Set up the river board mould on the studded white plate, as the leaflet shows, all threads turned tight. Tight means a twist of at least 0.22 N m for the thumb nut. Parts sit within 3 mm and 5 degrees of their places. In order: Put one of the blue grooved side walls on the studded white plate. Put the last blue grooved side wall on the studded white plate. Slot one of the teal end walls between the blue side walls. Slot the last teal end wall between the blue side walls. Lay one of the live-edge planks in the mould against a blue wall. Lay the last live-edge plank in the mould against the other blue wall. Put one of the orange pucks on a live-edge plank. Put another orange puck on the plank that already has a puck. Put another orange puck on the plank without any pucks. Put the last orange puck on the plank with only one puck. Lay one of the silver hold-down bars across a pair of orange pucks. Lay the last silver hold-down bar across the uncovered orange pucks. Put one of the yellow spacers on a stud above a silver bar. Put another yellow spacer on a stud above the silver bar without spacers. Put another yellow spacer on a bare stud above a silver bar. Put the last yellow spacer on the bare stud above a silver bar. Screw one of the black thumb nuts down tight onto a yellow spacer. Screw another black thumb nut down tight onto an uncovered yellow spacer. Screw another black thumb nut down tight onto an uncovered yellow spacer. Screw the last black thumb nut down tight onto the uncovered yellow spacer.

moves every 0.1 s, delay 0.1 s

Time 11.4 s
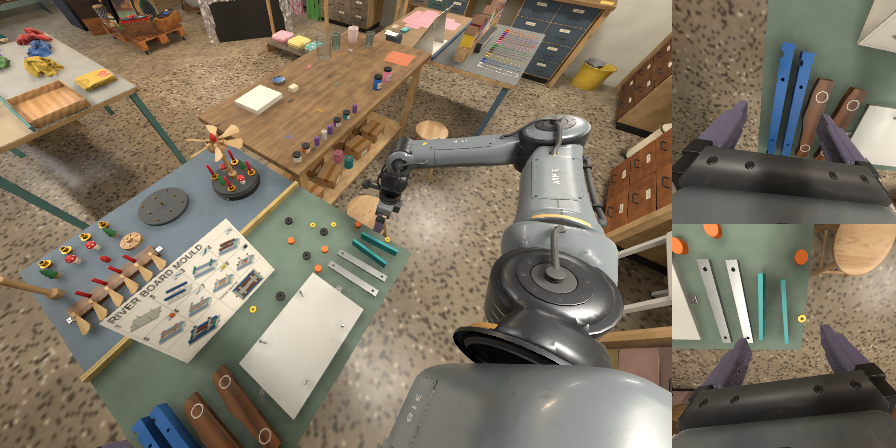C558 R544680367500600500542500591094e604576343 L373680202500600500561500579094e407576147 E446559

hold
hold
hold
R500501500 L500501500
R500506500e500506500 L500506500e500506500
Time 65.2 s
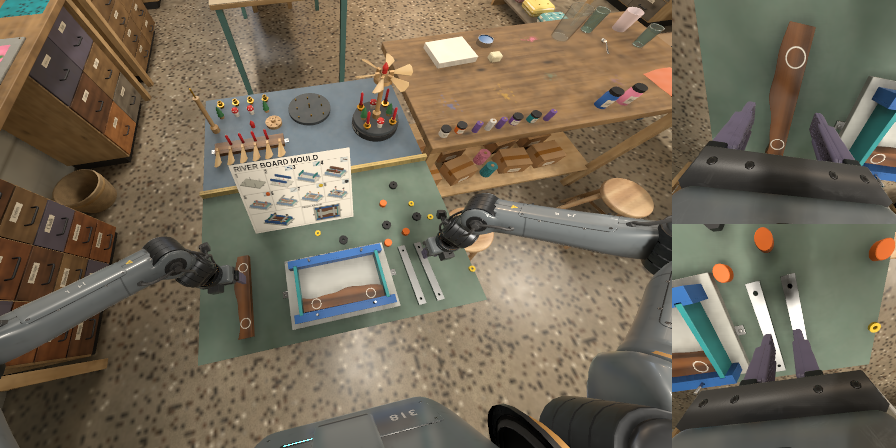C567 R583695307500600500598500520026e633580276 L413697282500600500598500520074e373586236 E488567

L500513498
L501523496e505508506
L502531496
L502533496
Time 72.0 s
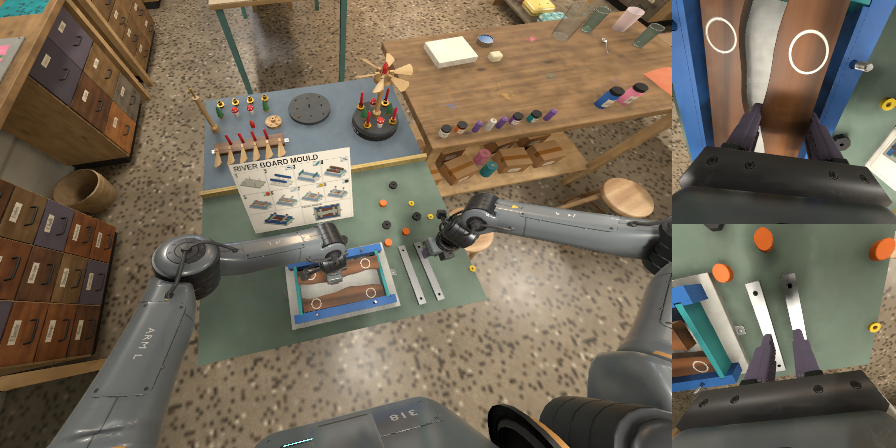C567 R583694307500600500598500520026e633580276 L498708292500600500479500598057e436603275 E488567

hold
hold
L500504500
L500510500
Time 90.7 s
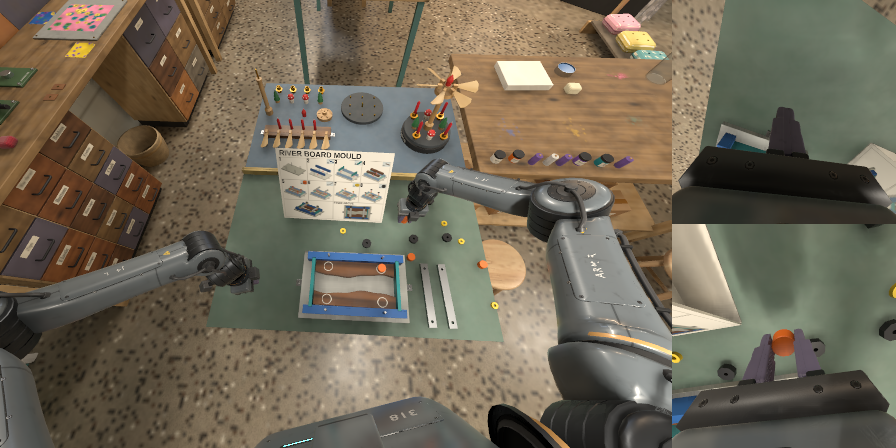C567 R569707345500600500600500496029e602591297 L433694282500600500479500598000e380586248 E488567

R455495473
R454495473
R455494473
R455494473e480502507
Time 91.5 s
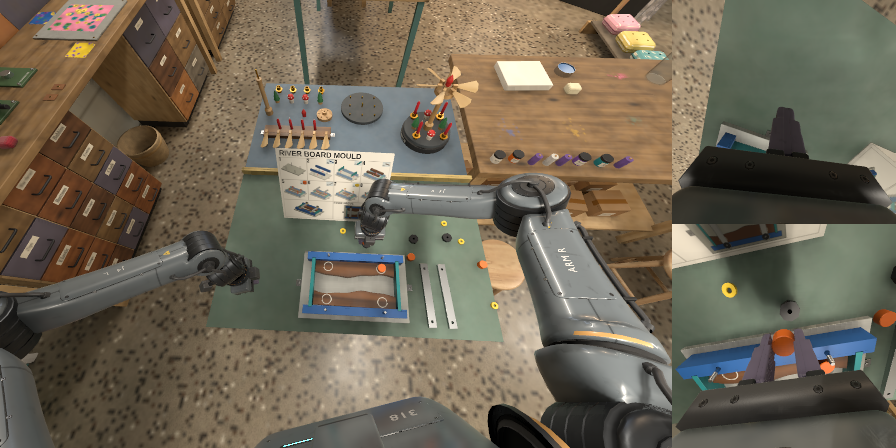C567 R526702319500600500600500496029e588594301 L433694283500600500479500598000e380586248 E488567

R455494473
R455494473
R456495474
R461499477
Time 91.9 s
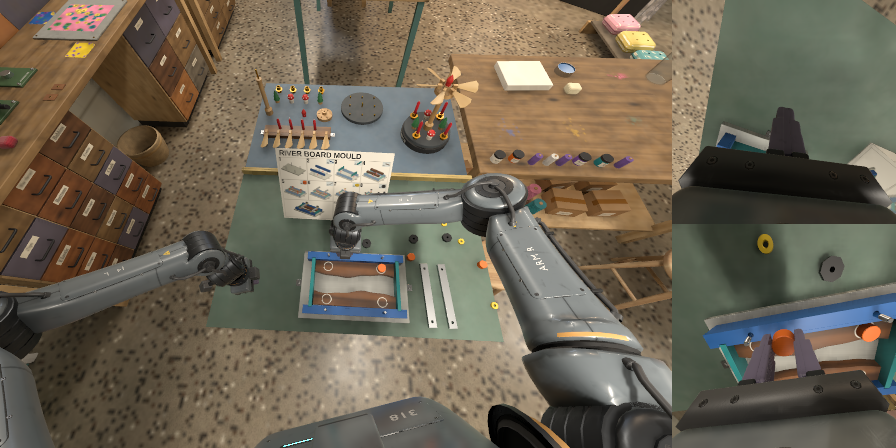C567 R506699307500600500600500496029e573596303 L433694282500600500479500598000e380586248 E488567

R469505481
R480516488
R490525495
R497524498
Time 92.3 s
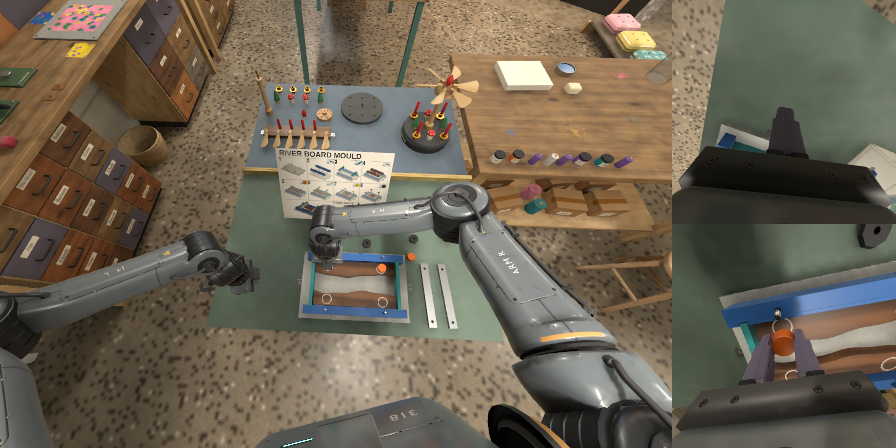C567 R495702300500600500600500496029e560601301 L433694282500600500479500598000e380586248 E488567

R499517499
R500509500
hold
hold
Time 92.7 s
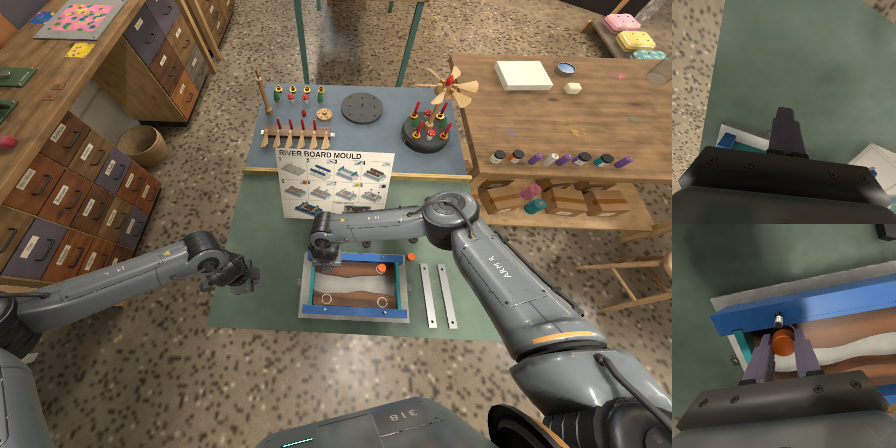C567 R494710300500600500600500496029e558605299 L433694282500600500479500598000e380586248 E488567

R501500500
hold
hold
R500504500
R500507499
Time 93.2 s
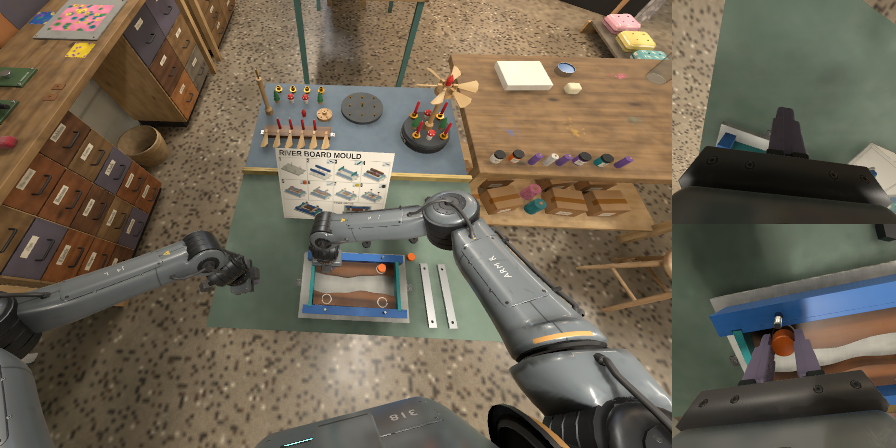C567 R494710300500600500600500496029e558605299 L433694282500600500479500598000e380586248 E488567

R500508499
R500507500500500500519
hold
R500501500
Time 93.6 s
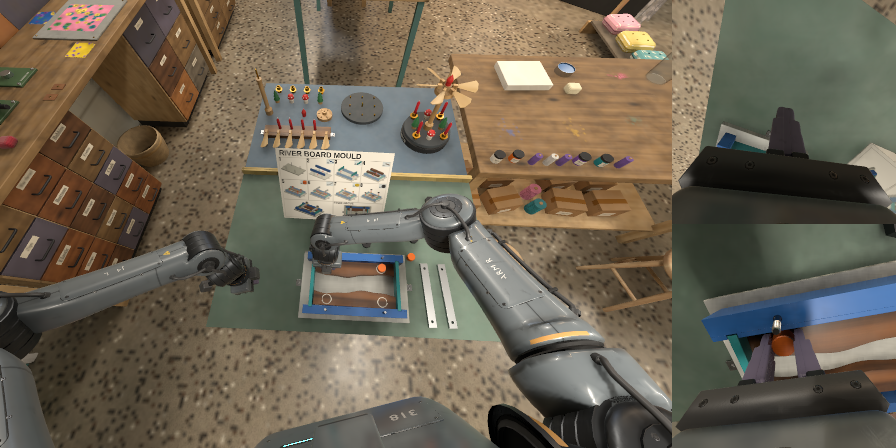C567 R494714300500600500600500496029e557607298 L433694282500600500479500598000e380586248 E488567

hold
hold
hold
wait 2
R500492500
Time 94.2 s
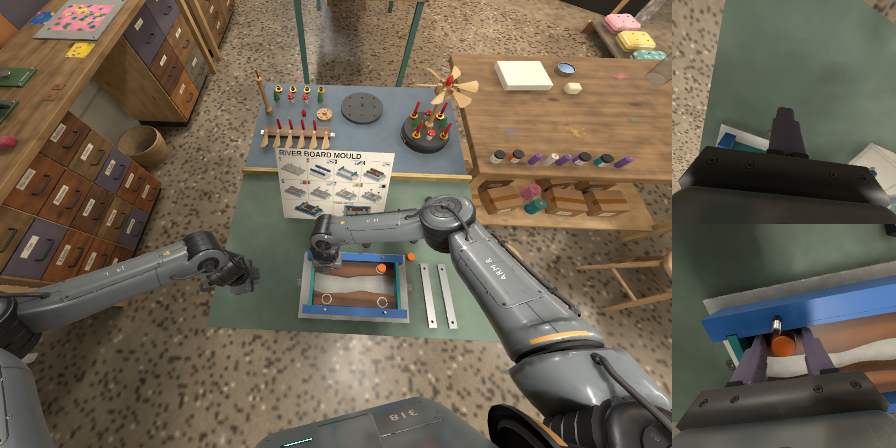C567 R494714300500600500600500496048e557607298 L433694282500600500479500598000e380586248 E488567

R501483500
R506471502e512482509
R513464502500501500500e519477511
R520469503500503500500
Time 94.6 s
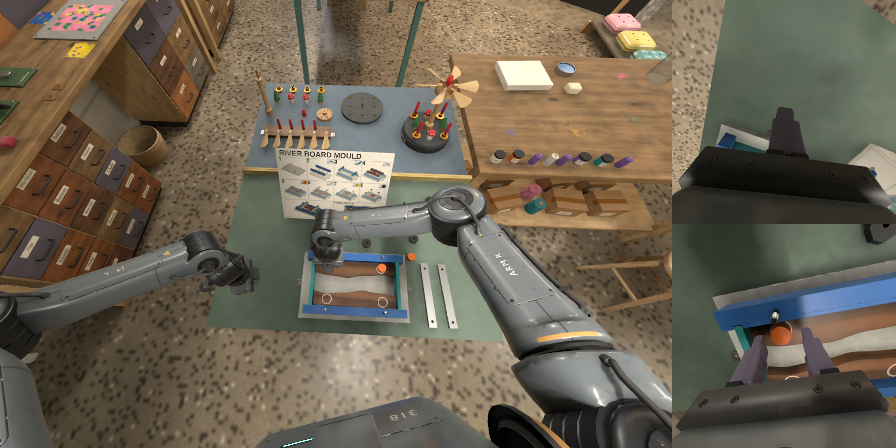C567 R496704300500600500600500495048e560603300 L433694282500600500479500598000e380586248 E488567

R524481503500507500500
R527491503500512500500
R530497503499516500500
R538501505499518500500
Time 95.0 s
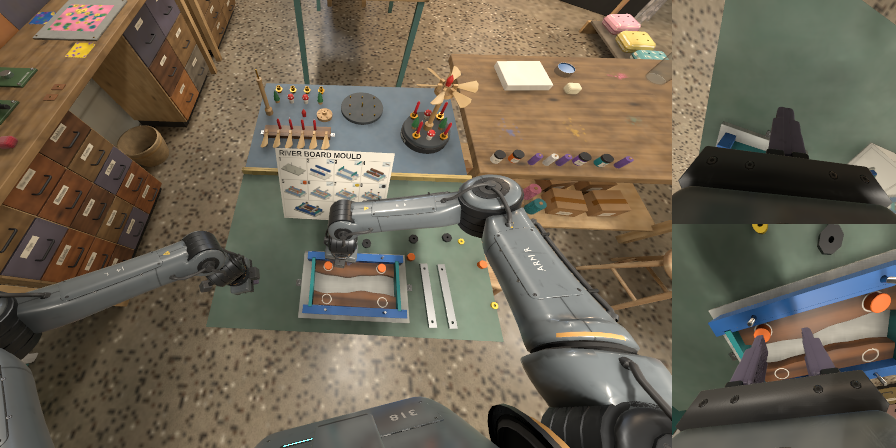C567 R507696301499600500598501482048e572597303 L433694282500600500479500598000e380586248 E488567

R546503506500518499500
R550503506500518499500
R550503506500518500500
R550504507500518500500
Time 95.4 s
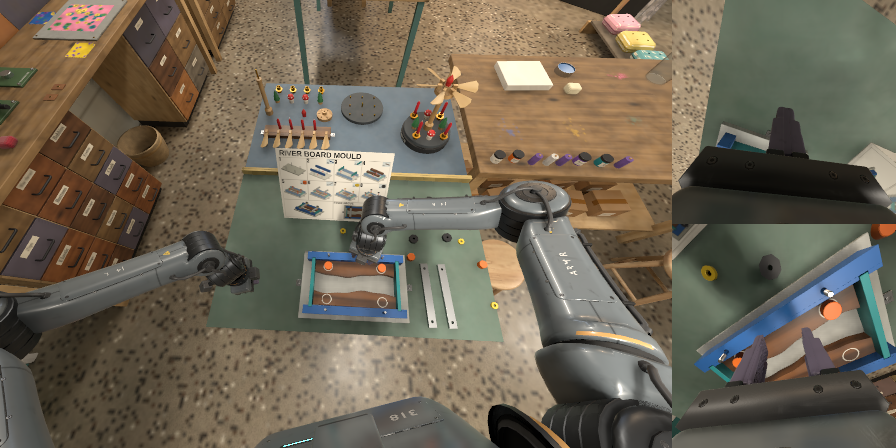C567 R524697304500600500591500458048e590597300 L433694282500600500479500598000e380586248 E488567

R550504507500518500500e543493483
R549503507500519500500e540491482
R550503507500519500500e538493479
R550504506500518500500e535493478
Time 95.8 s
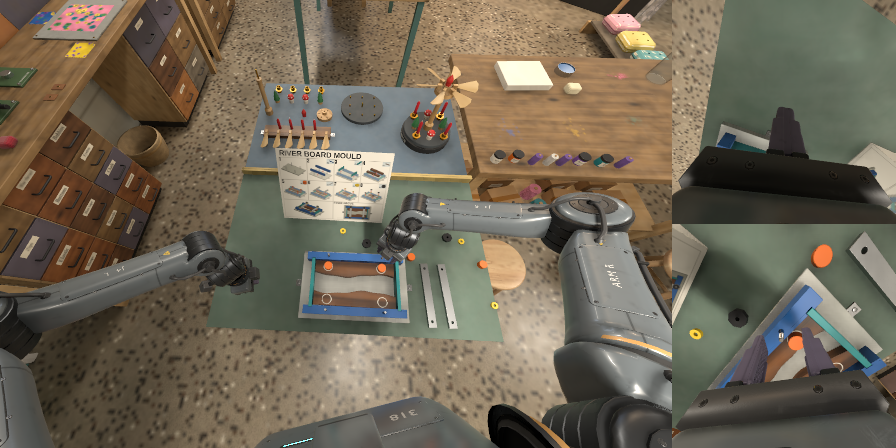C567 R549699307500600500573500431048e610594292 L433694282500600500479500598000e380586248 E488567

R548504506500518500500e532492478
R539504505500517500500
R530506504500516500500
R524514504500510500500
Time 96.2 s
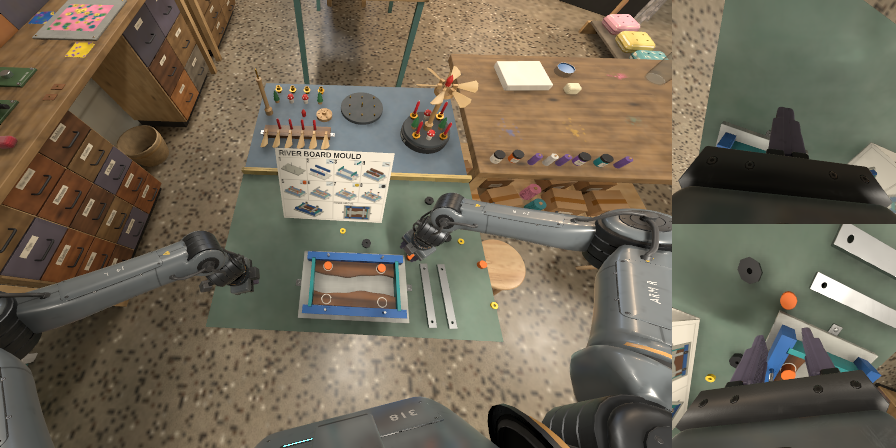C567 R568701310500600500552500414048e623591283 L433694282500600500479500598000e380586248 E488567

R521522503500504500500
R513522501
R504517500
R500510501
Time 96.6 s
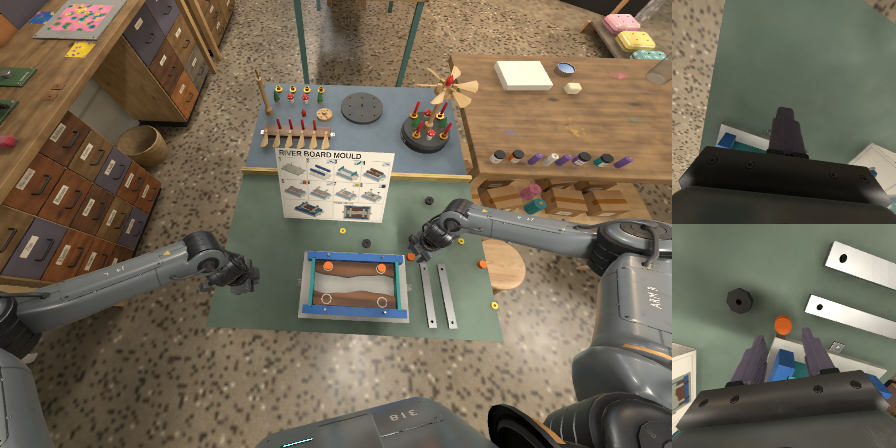C567 R576709311500600500546500411048e626593280 L433694282500600500479500598000e380586248 E488567

hold
hold
hold
R500506500
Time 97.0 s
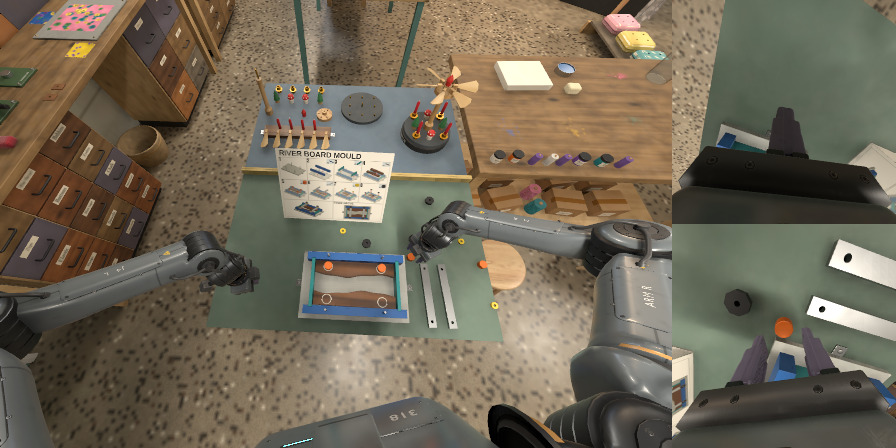C567 R576711311500600500546500411048e625595280 L433694282500600500479500598000e380586248 E488567

R500513500
R500520499
R499524499
R500521499
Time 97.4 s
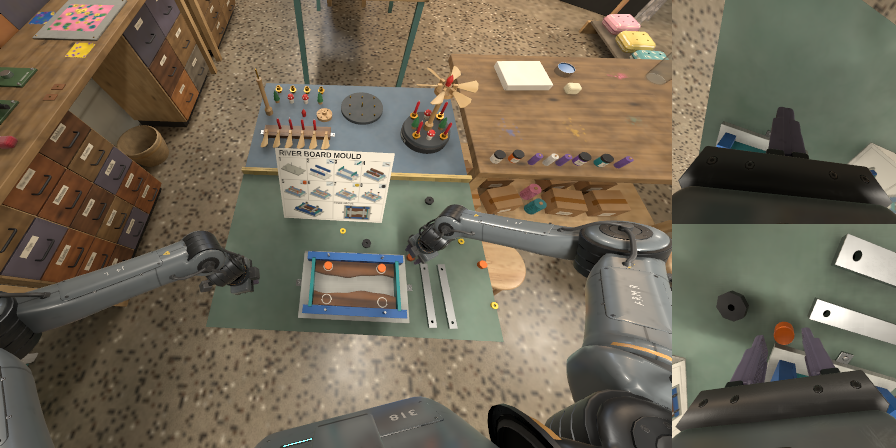C567 R576718311500600500546500411048e623598280 L433694282500600500479500598000e380586248 E488567

R500515500
R500508501
hold
hold
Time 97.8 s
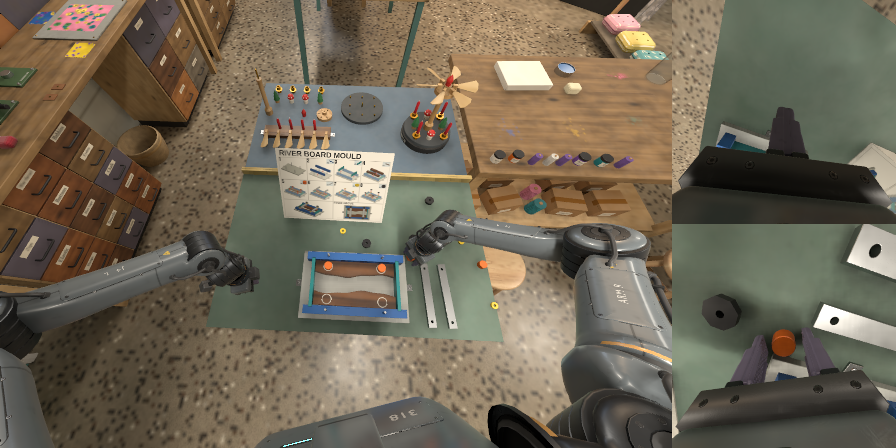C567 R576723311500600500546500411048e620601281 L433694282500600500479500598000e380586248 E488567

R500499500500499500460
R500500500500500500460
R500500500500500500460
hold
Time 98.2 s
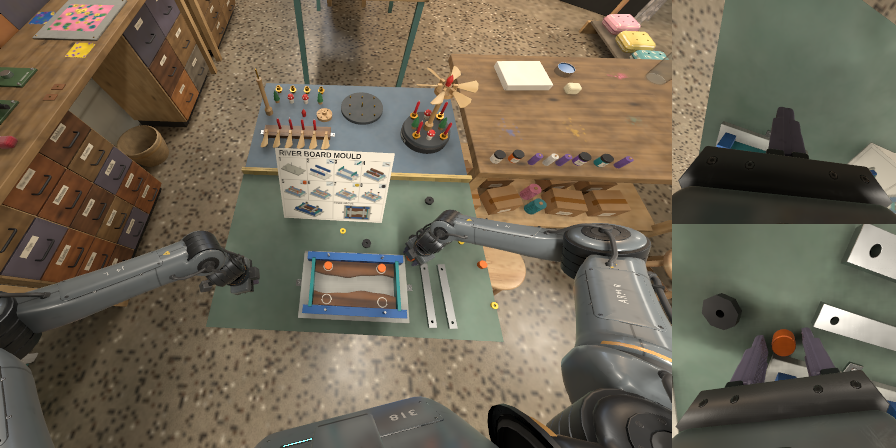C567 R576723311500600500546500411043e620601281 L433694282500600500479500598000e380586248 E488567

R500500500500500500464
hold
hold
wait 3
R500493500e502493502
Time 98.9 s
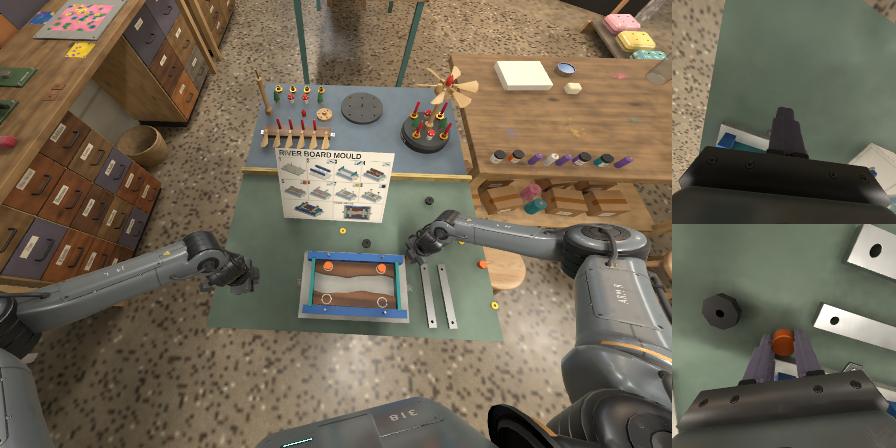C567 R576723311500600500546500411029e620602281 L433694282500600500479500598000e380586248 E488567

R500483500
R499469500
R495459497
R486459493
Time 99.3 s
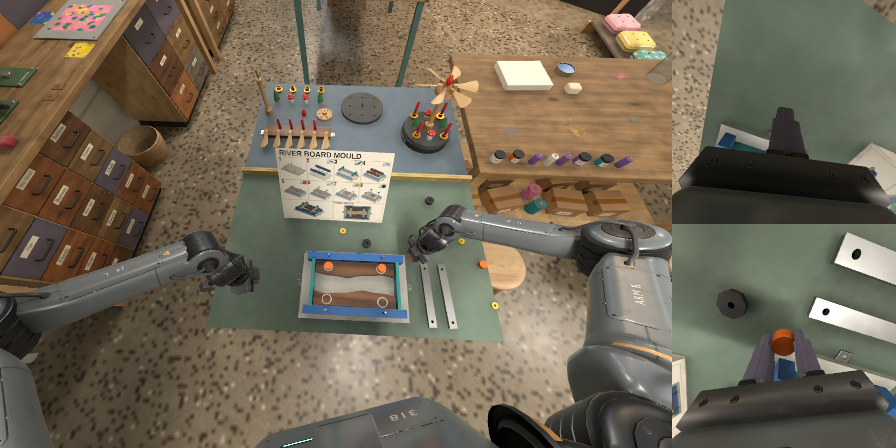C567 R575713310500600500546500411029e623597281 L433694282500600500479500598000e380586248 E488567

R478466490500499500500
R475478488500492500500
R473488487499485500500
R467495485499483500500e481503516
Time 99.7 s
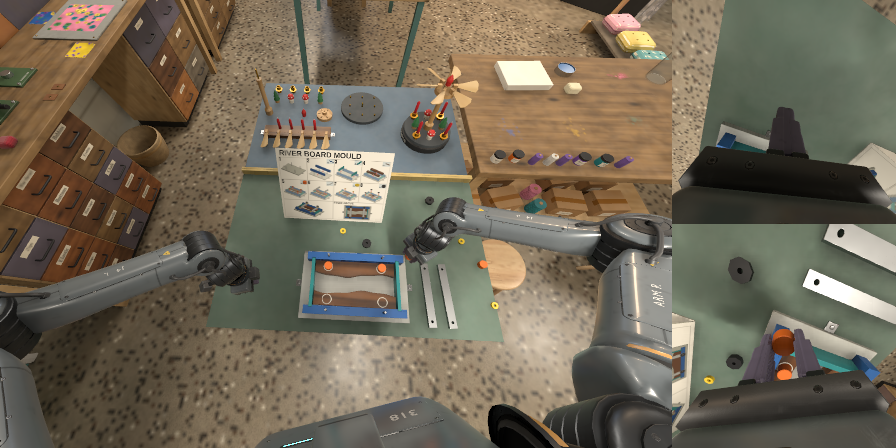C567 R566700306500600500554501416029e625592281 L433694282500600500479500598000e380586248 E488567

R459498481500482500500e475506519
R454499477500482500500e469510520
R452499476500483500500
R451499477500483500500
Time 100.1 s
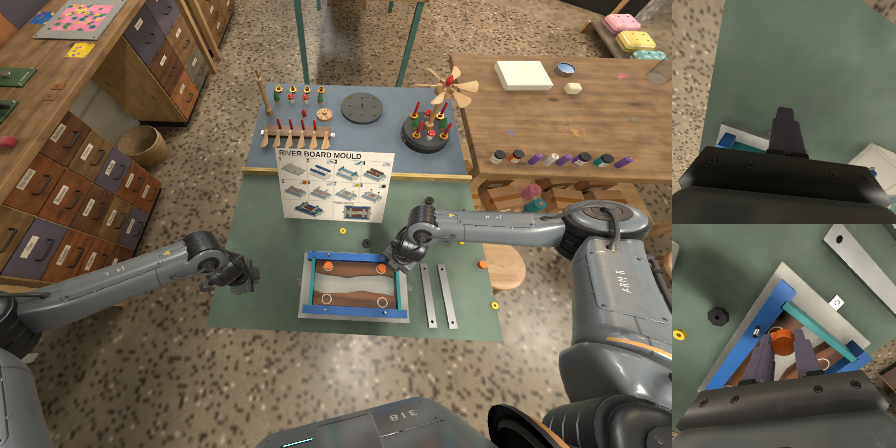C567 R548699297500600500574500433029e615595289 L433694282500600500479500598000e380586248 E488567

R451500477500483500500
R452500477500483500500
R452500476499482500500e450510514
R452500477500482500500e448508512
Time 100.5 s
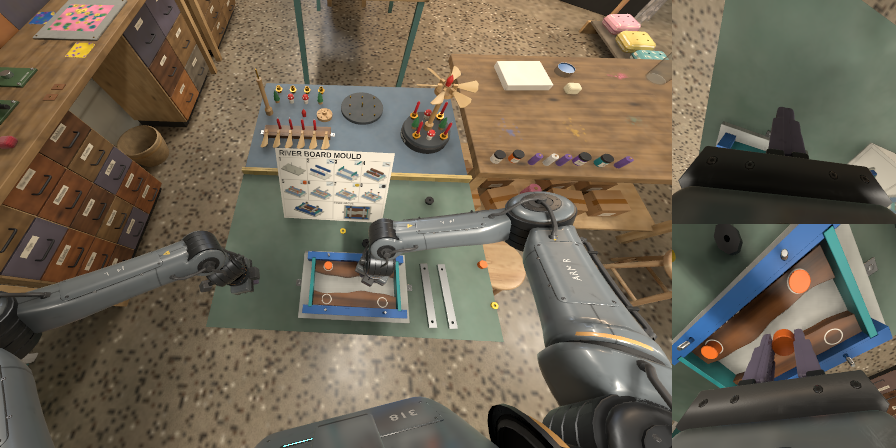C567 R526699286500600500589500455029e596601296 L433694282500600500479500598000e380586248 E488567

R452499477500483500500e446506509
R452499476500483500500e442497508
R454500478500484500500e444496504
R463501483500485500500e456500499
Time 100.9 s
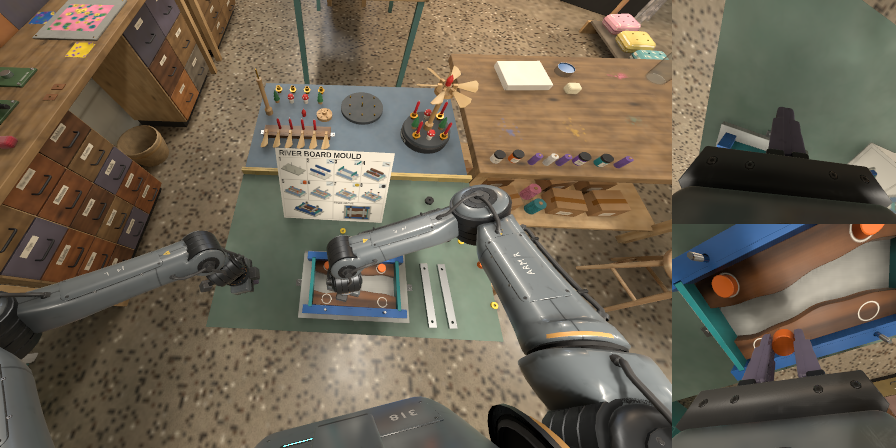C567 R505699276500600500598500481029e571603301 L433694282500600500479500598000e380586248 E488567

R473505486500487500500e469504496
R482515491500493500500e479509494
R488524494
R494523497500500501500
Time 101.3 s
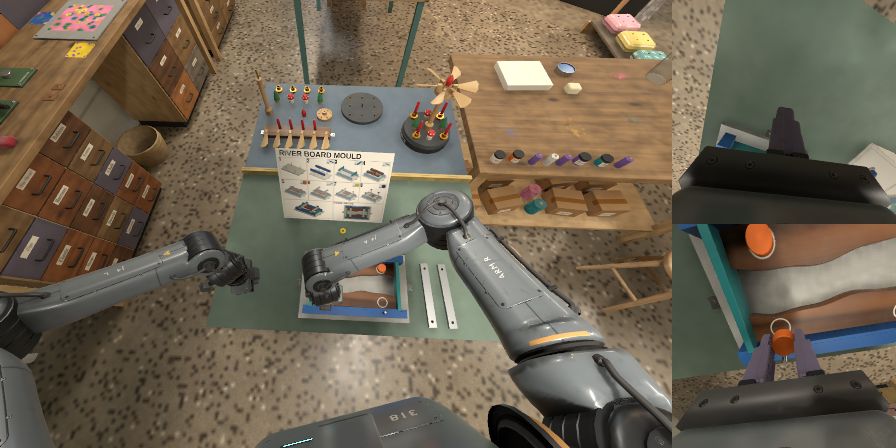C567 R494703271501600500600499496029e555604299 L433694282500600500479500598000e380586248 E488567

R499518499
R501510501
hold
hold
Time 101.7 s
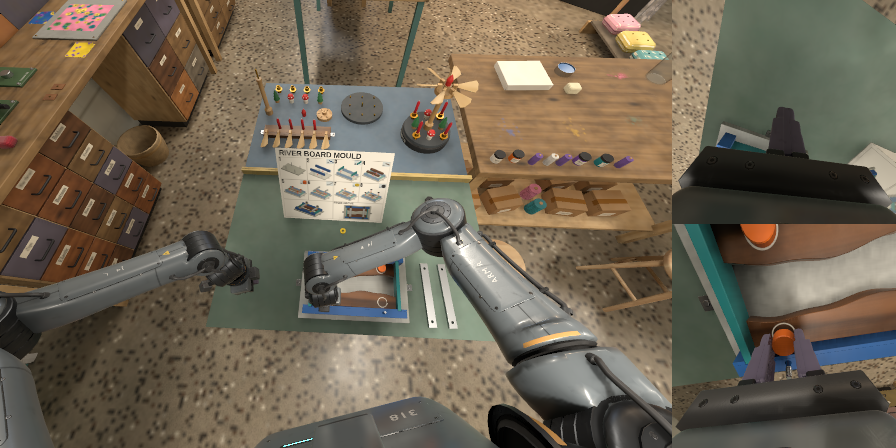C567 R493710270500600500600500496029e554608297 L433694282500600500479500598000e380586248 E488567

hold
R500502500
R500505500
R500506500
R500506500500500500519
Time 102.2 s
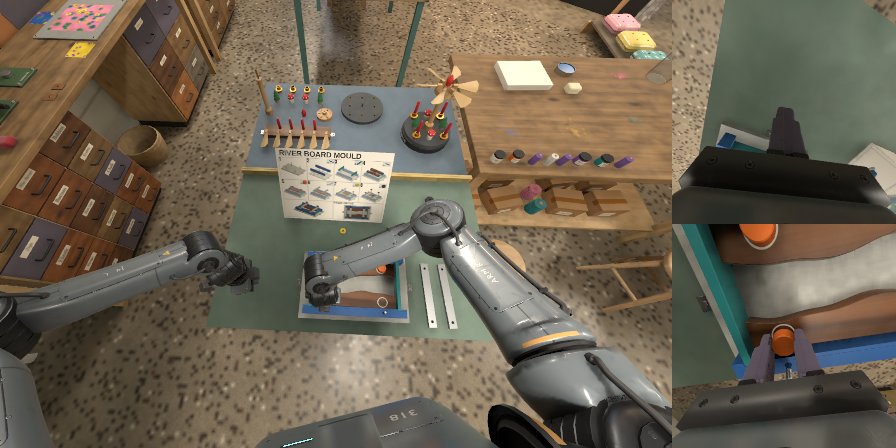C567 R493711270500600500600500496029e554609296 L433694282500600500479500598000e380586248 E488567

hold
R500501500
hold
hold
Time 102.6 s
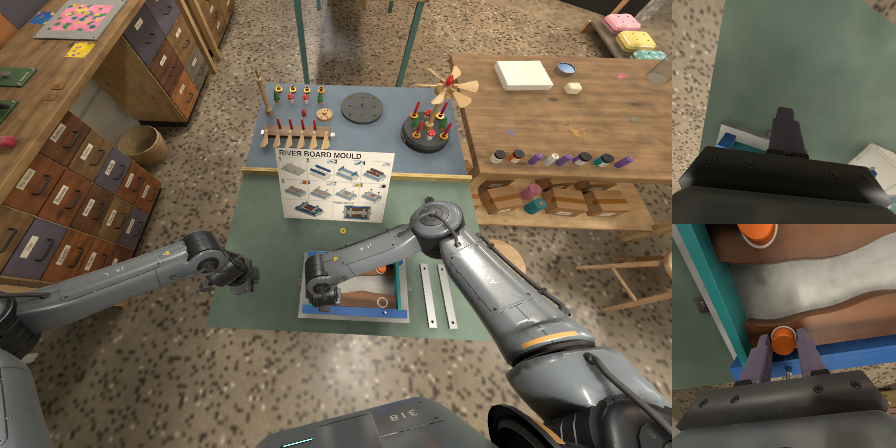C567 R493713270500600500600500496042e554610296 L433694282500600500479500598000e380586248 E488567

hold
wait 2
R500492500
R504485501
R518481505
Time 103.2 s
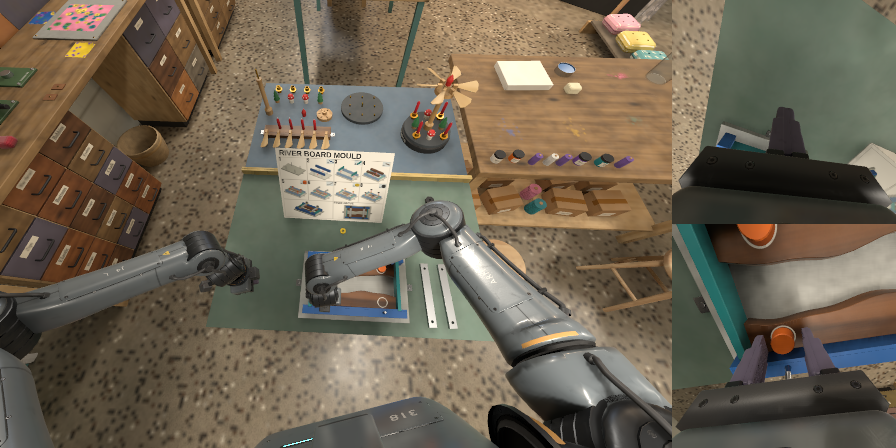C567 R493711270500600500600500496048e554609296 L433694282500600500479500598000e380586248 E488567

R533482507
R545489510
R551498511e549487505
R553502511
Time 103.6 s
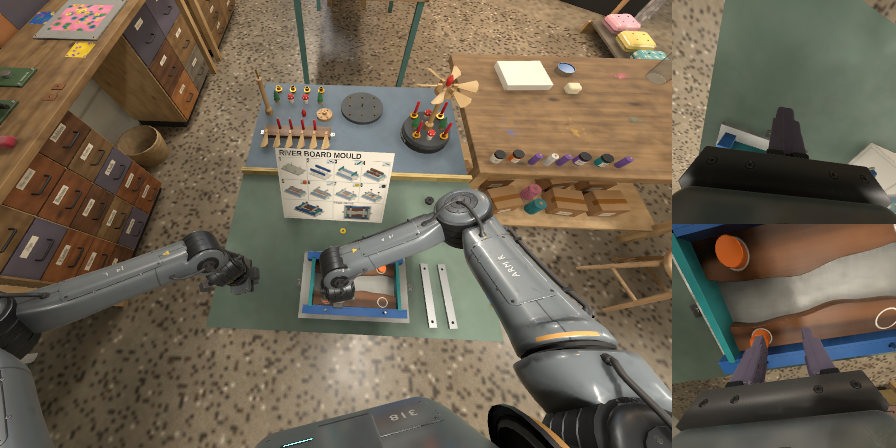C567 R506704273500600500600500496048e567604300 L433694283500600500479500598000e380586248 E488567

R553502511
R553502511
R553501512
R554502512
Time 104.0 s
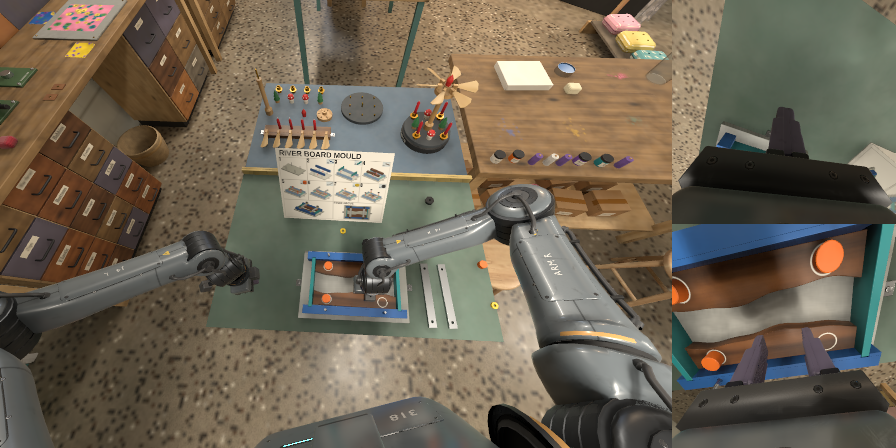C567 R526705278500600500600500496048e591599299 L433694282500600500479500598000e380586248 E488567

R554502511e549482482
R554502511e546481479
R552501512
R553502511
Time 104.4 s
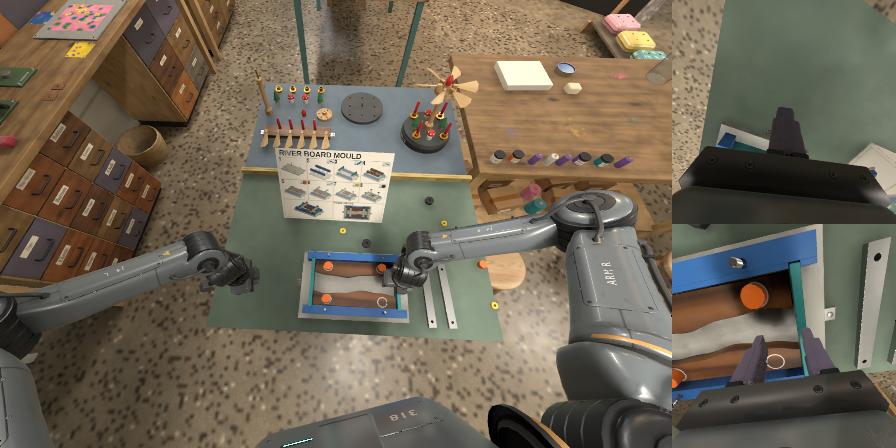C567 R553706284500600500600500496048e613592290 L433694282500600500479500598000e380586248 E488567

R553502512e540489467
R553501512e536492464
R553501511
R553502511
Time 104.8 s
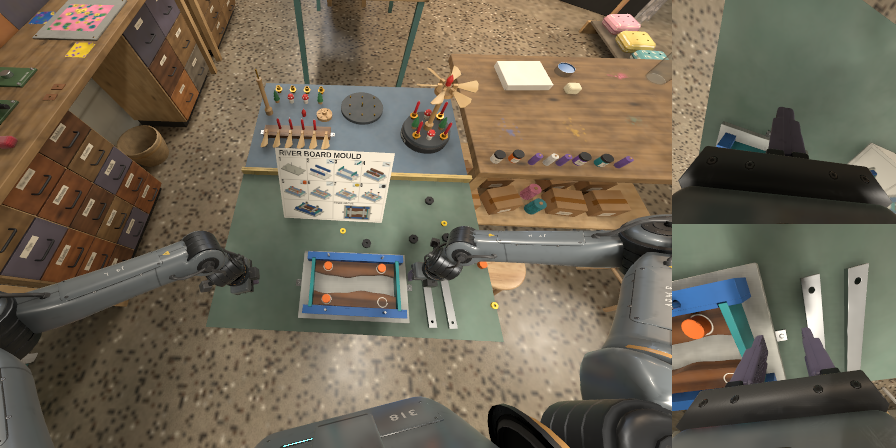C567 R577706289500600500600500496048e631586276 L433694282500600500479500598000e380586248 E488567

R553502511
R553501512
R553501512
R553502512
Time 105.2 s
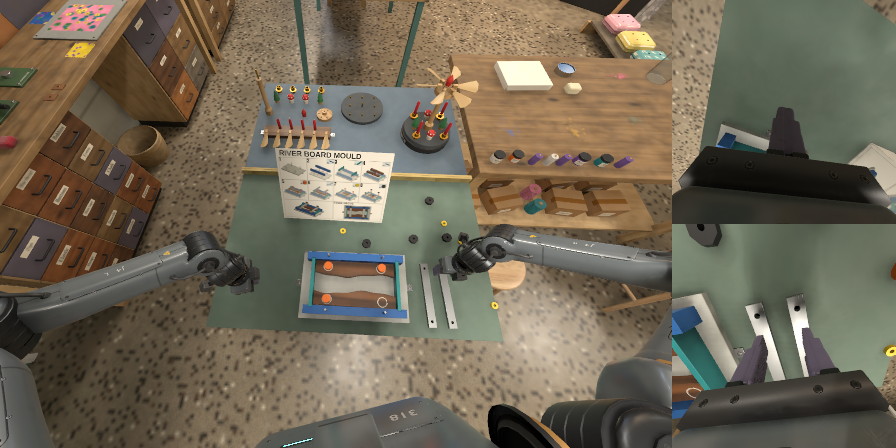C567 R601707294500600500600500496048e641582263 L433694282500600500479500598000e380586248 E488567

R553502511
R553501511
R552501512
R550501511
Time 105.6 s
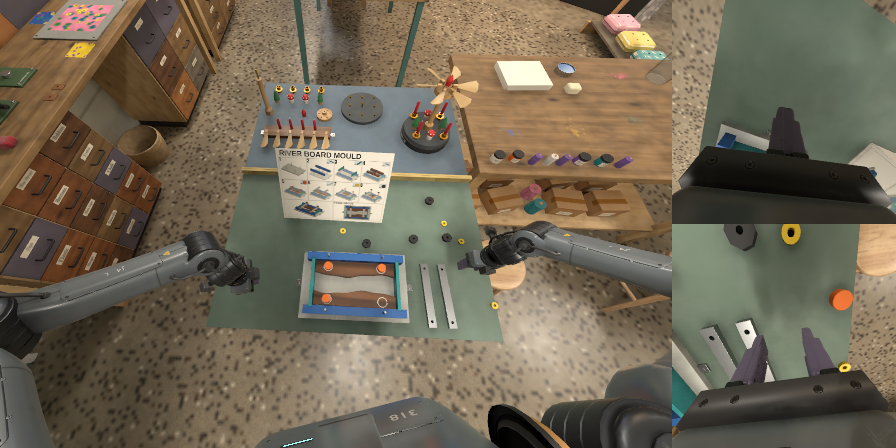C567 R624708299500600500600500496048e645580257 L433694282500600500479500598000e380586248 E488567

R546502510
R532506507
R516508504
R505506502
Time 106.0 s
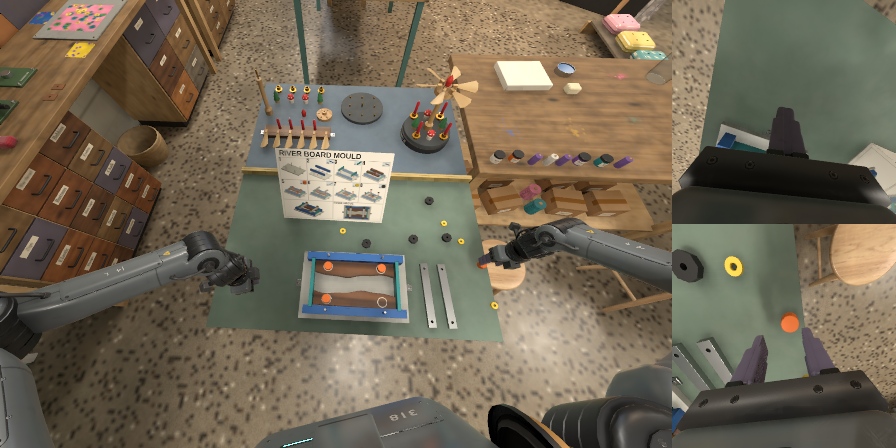C567 R644709303499600500600501496048e644581257 L433694282500600500479500598000e380586248 E488567

hold
hold
hold
R500506500
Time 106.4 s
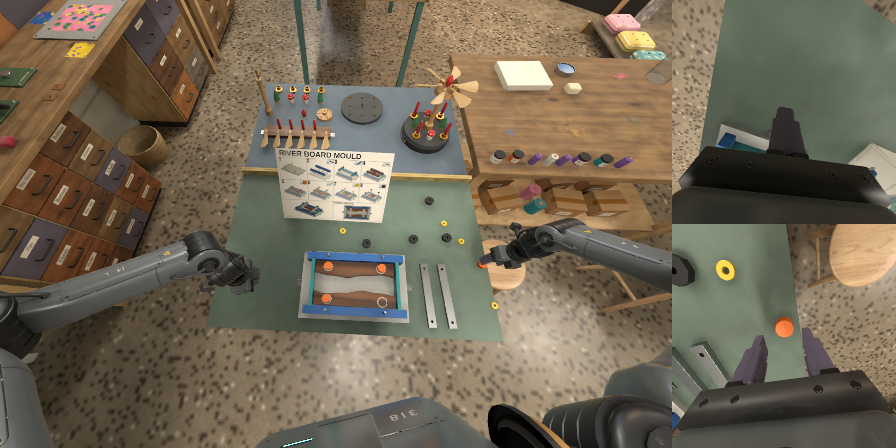C567 R645711303500600500600500496048e644582258 L433694282500600500479500598000e380586248 E488567

R500514500
R499521499
R500524499
R501521499
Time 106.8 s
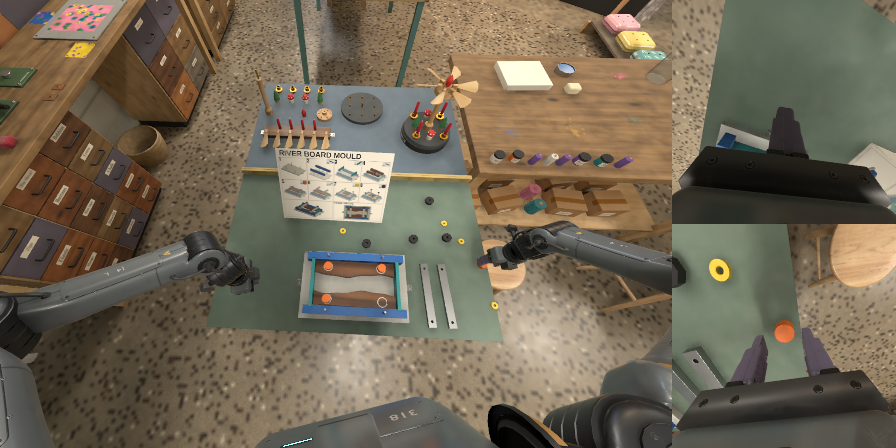C567 R645716303500600500600500496048e642585261 L433694282500600500479500598000e380586248 E488567

R501516500
R500508500
hold
hold
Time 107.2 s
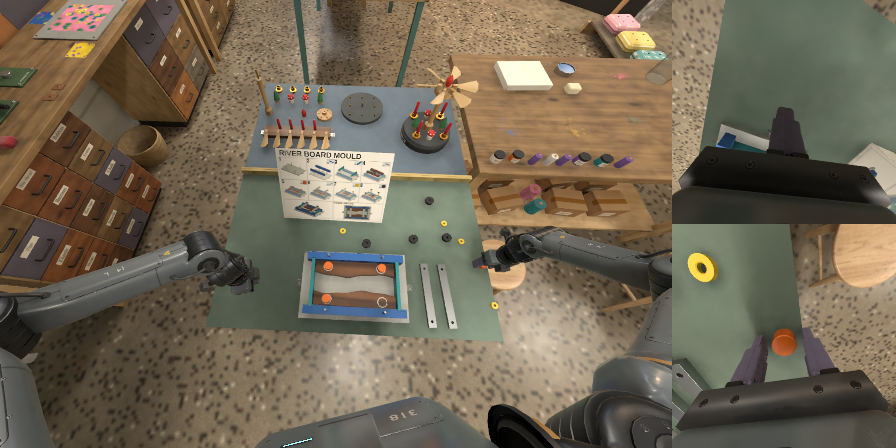C567 R645723303500600500600500496048e639589264 L433694282500600500479500598000e380586248 E488567

R500500500500500500460
R500501500500500500460
R500501500500500500460
hold
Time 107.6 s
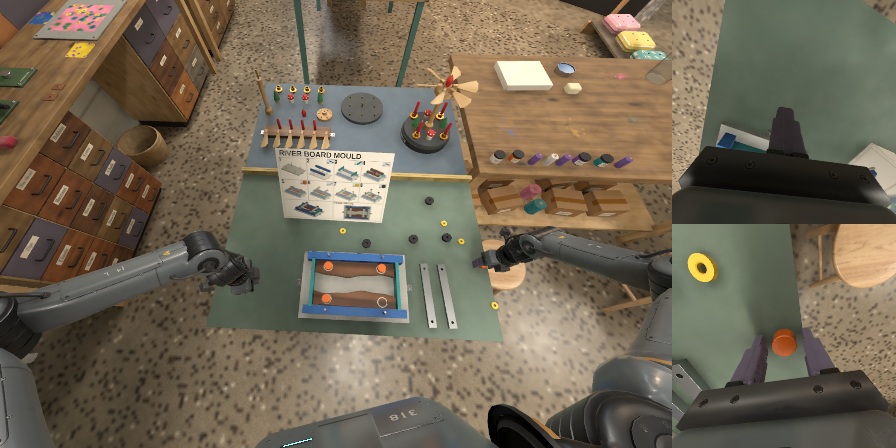C567 R645724303500600500600500496048e639589264 L433694282500600500479500598000e380586248 E488567

R500500500500500500460
R500500500500500500469
hold
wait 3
R500492500
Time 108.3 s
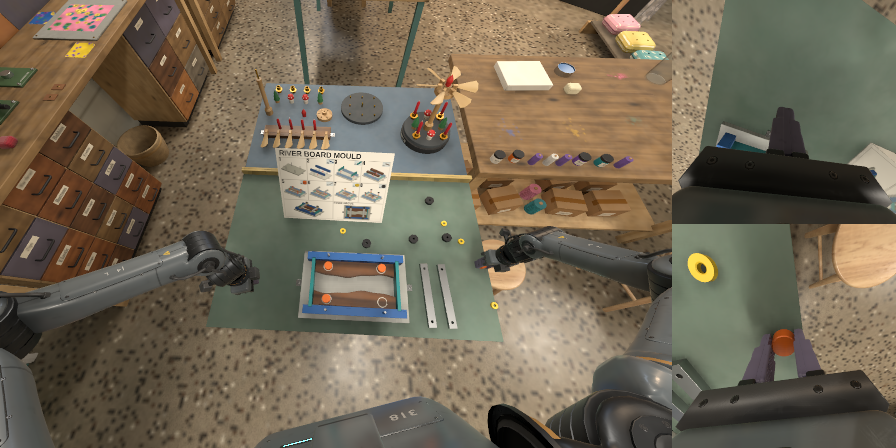C567 R645724303500600500600500496029e639589264 L433694282500600500479500598000e380586248 E488567

R497484499
R485479495
R471478490
R459484486
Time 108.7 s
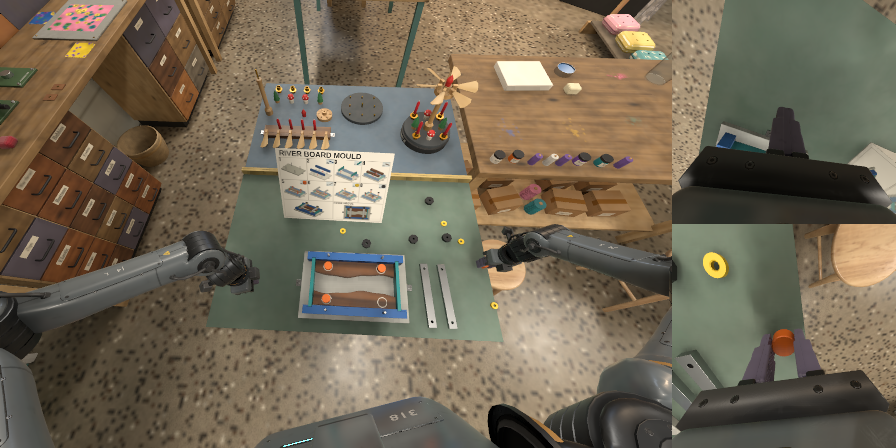C567 R644719303500600500600500496029e642585260 L433694283500600500479500598000e380586248 E488567

R452491484
R449494483
R450494482e498499505
R450494482
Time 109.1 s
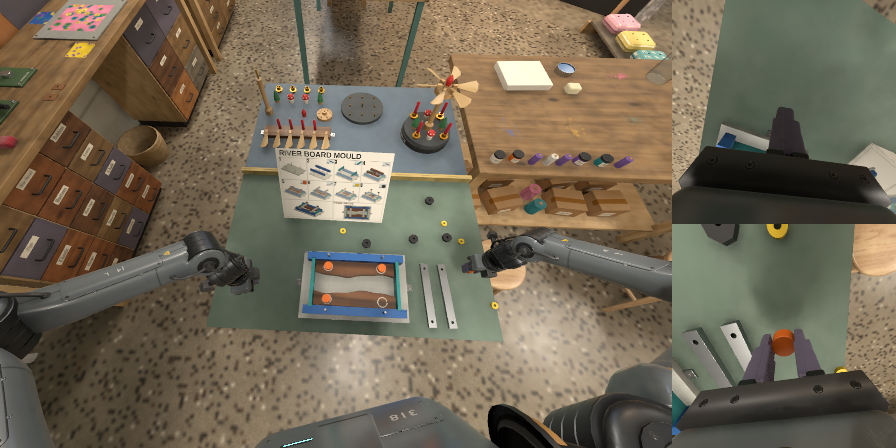C567 R622712296500600500600500496029e644582257 L433694282500600500479500598000e380586248 E488567

R450494484
R450495483
R450495482
R450494483
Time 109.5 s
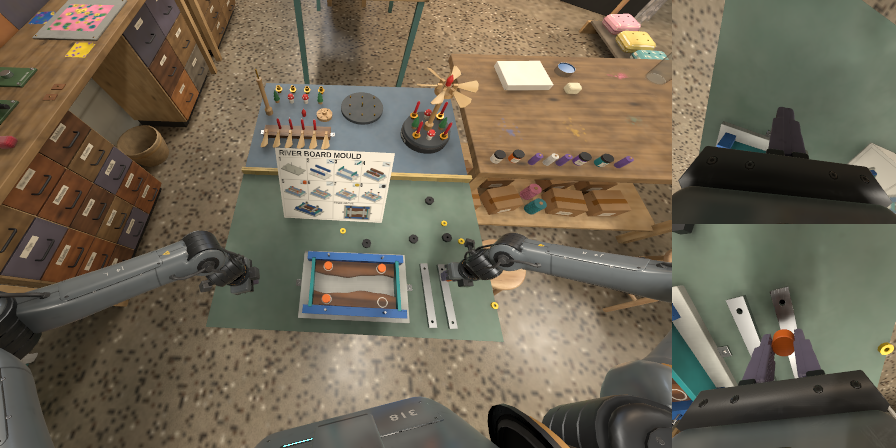C567 R600709288500600500600500496029e642583261 L433694282500600500479500598000e380586248 E488567

R449494484
R450495483e477513528
R450494482
R450494483
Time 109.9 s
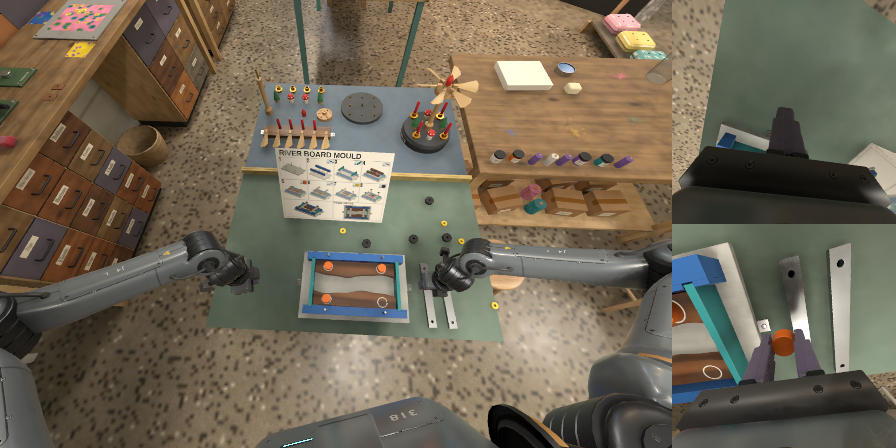C567 R578707280500600500600500496029e635588271 L433694282500600500479500598000e380586248 E488567

R450495482
R450494483
R452495484e455518530
R461503487
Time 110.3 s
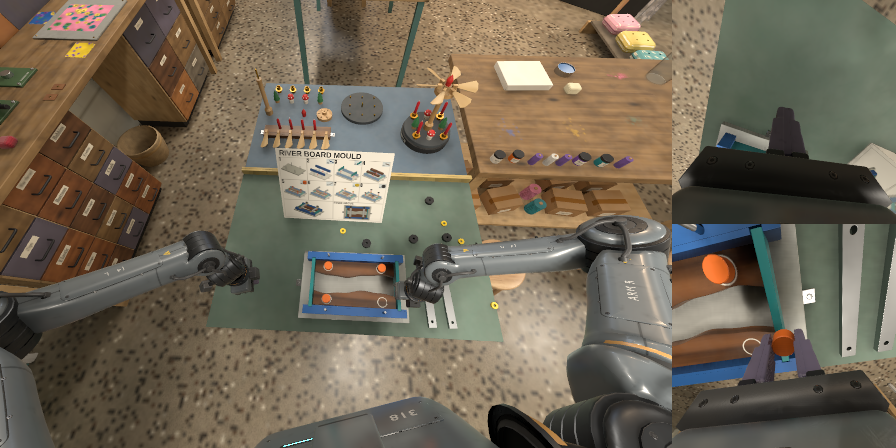C567 R555704272500600500600500496029e620597284 L433694282500600500479500598000e380586248 E488567

R473511491
R487515495
R496515499
R500509500
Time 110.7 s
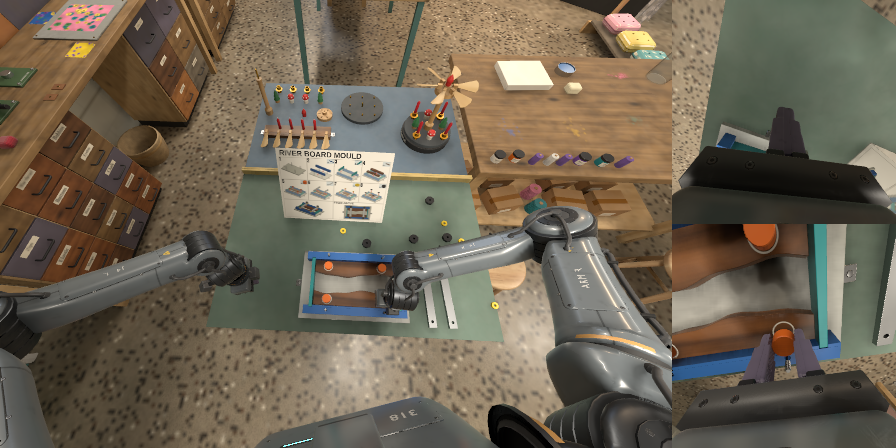C567 R543708268500600500600500496029e606604290 L433694282500600500479500598000e380586248 E488567

hold
R501500500
hold
R500501500
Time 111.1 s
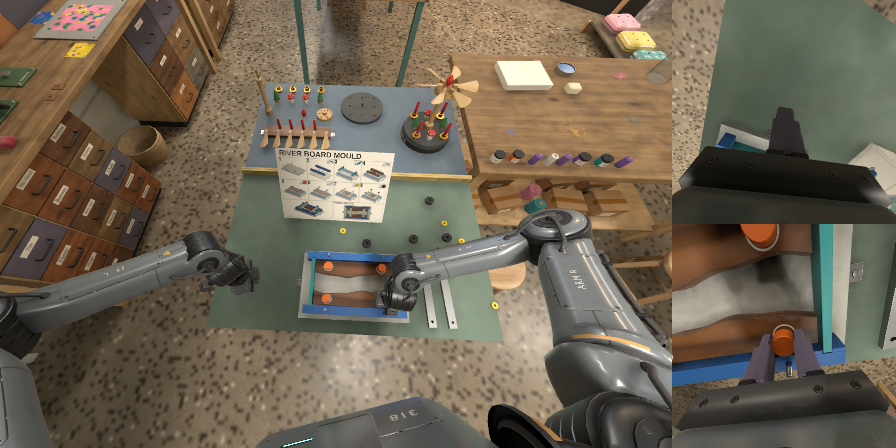C567 R543710268500600500600500496029e606605290 L433694282500600500479500598000e380586248 E488567

R500503500
R500505500
R500506500
R500506500500500500515
